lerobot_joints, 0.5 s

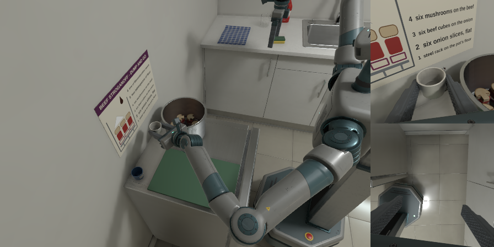R joints -15 131 39 109 -47 92 -140, 450 -354 343, 0 0 -100, 0 -100 0, 128. L joints 70 64 -65 105 -132 37 38, 791 359 178, 89 -27 -36, -29 -96 0, 56. Torso joints 621. Base. Camera 282 869 939, 38 -57 -73, -88 -48 -9
{"right_j1.pos": -15.2, "right_j2.pos": 130.9, "right_j3.pos": 39.4, "right_j4.pos": 108.7, "right_j5.pos": -47.0, "right_j6.pos": 92.4, "right_j7.pos": -140.3, "right_grip.pos": 100, "left_j1.pos": 70.0, "left_j2.pos": 63.9, "left_j3.pos": -64.9, "left_j4.pos": 105.0, "left_j5.pos": -131.9, "left_j6.pos": 36.9, "left_j7.pos": 37.6, "left_grip.pos": 43, "t1.pos": 621.5, "forward.pos": 0.0, "left.pos": 0.0, "turn_left.pos": 0.0}

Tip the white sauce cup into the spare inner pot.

{"right_j1.pos": -15.2, "right_j2.pos": 130.9, "right_j3.pos": 39.4, "right_j4.pos": 108.8, "right_j5.pos": -47.0, "right_j6.pos": 92.3, "right_j7.pos": -140.3, "right_grip.pos": 100, "left_j1.pos": 55.3, "left_j2.pos": 63.0, "left_j3.pos": -61.5, "left_j4.pos": 95.1, "left_j5.pos": -144.3, "left_j6.pos": 25.0, "left_j7.pos": 42.0, "left_grip.pos": 40, "t1.pos": 621.9, "forward.pos": 0.1, "left.pos": -0.1, "turn_left.pos": 0.0}
